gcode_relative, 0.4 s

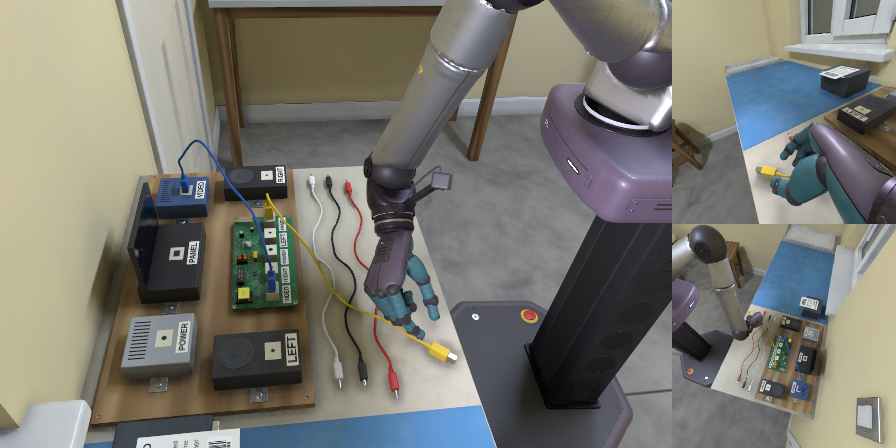R 377 240 50, -53 45 -72, 64 77 1, 15, tips 15 26 124, 15 68 125, 6 43 74, -10 40 66, -21 39 60. Base. Camera 545 690 656, -5 -74 -68, -100 4 3

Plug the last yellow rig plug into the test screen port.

G91 G1 X-3.3 Y4.5 Z-3.9 A0.0 B0.4 C0.3 S11.8
M100 (thumb) 0.1 2.9 0.0
M100 (index) 0.5 -3.0 0.5
